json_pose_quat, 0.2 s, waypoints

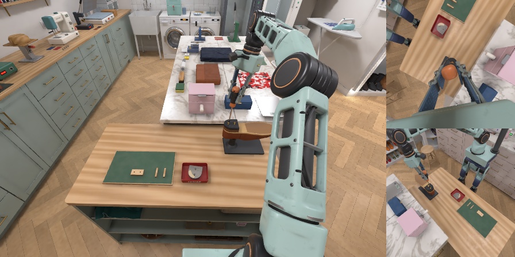R 643 -38 347, -12 18 -98, 72 69 4, 32. Base. Camera 2 136 765, 72 1 -69, 2 -100 0
{"arm": {"position": [0.643, -0.038, 0.347], "rotation": [0.090, -0.391, -0.914, -0.058], "gripper": 0.032}, "base": [0.000, 0.000, 0.000]}

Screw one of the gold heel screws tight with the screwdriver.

{"arm": {"position": [0.643, -0.038, 0.345], "rotation": [0.089, -0.392, -0.914, -0.059], "gripper": 0.000}}
